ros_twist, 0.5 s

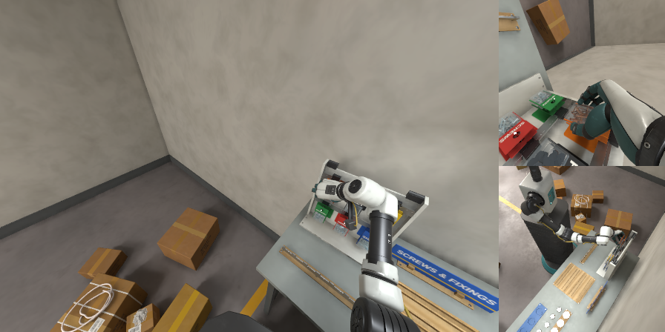R 645 -47 223, 64 -18 -75, 7 98 -18, 44, tips 15 15 124, 21 69 124, 4 78 126, -12 74 122, -28 72 110. Base. Camera 71 35 751, 72 35 -60, 43 -90 0

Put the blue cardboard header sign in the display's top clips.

twist: {linear: {x: 0.000, y: -0.001, z: -0.001}, angular: {x: 0.00, y: 0.00, z: 0.00}}
gripper: {position: 0.056}
thumb: {thumb_x: 0.000, thumb_y: -0.006, thumb_z: 0.000}
index: {index_x: 0.000, index_y: 0.020, index_z: 0.002}
middle: {middle_x: 0.000, middle_y: 0.004, middle_z: 0.000}
ring: {ring_x: 0.000, ring_y: 0.014, ring_z: -0.002}
little: {little_x: 0.000, little_y: 0.021, little_z: -0.002}
cmd_vel: {linear: {x: 0.000, y: 0.000}, angular: {z: 0.000}}
